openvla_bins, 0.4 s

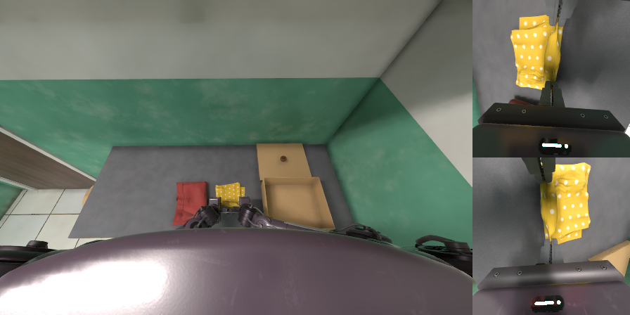R 31 247 817, -7 9 99, 0 -100 9, 2. L -87 248 817, 11 9 99, 1 100 -9, 2. Base. Head 0 58. Camera 856, 0 -53 -85

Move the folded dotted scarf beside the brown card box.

128 134 130 128 128 128 1 128 134 129 128 128 128 2 128 128 128 128 128
